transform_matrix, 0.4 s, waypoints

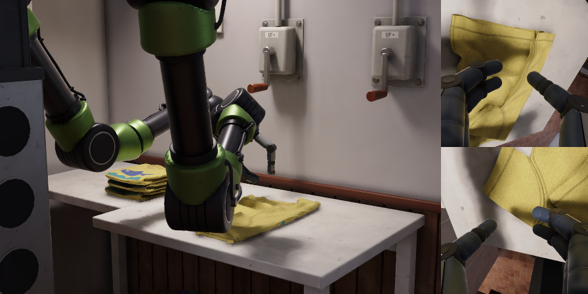R 486 116 71, 0 32 -95, 7 -94 -32, 43, tips 0 -30 146, 12 30 147, -12 30 146. L 671 57 85, 15 -46 -88, 26 -84 48, 30, tips 0 24 145, 12 -23 147, -12 -23 146. Base. Camera -561 -830 431, 76 62 -18, 63 -77 -1
right matrix: 0.998 0.065 0.002 0.486 0.061 -0.944 0.325 0.116 0.023 -0.324 -0.946 0.071; gripper: 0.043; thumb: 0.000 -0.030 0.146; index: 0.012 0.030 0.147; middle: -0.012 0.030 0.146
left matrix: 0.954 0.263 0.146 0.671 0.301 -0.838 -0.455 0.057 0.002 0.478 -0.878 0.085; gripper: 0.030; thumb: 0.000 0.024 0.145; index: 0.012 -0.023 0.147; middle: -0.012 -0.023 0.146
base: 0.000 0.000 0.000

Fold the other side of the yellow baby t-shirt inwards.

right matrix: 1.000 -0.012 0.005 0.493 -0.013 -0.967 0.256 0.082 0.002 -0.256 -0.967 0.079; gripper: 0.033; thumb: 0.000 -0.028 0.145; index: 0.012 0.028 0.147; middle: -0.012 0.028 0.146
left matrix: 0.958 0.265 0.112 0.659 0.287 -0.887 -0.361 0.094 0.004 0.378 -0.926 0.095; index: 0.012 -0.022 0.147; middle: -0.012 -0.022 0.146
base: 0.000 0.001 0.000
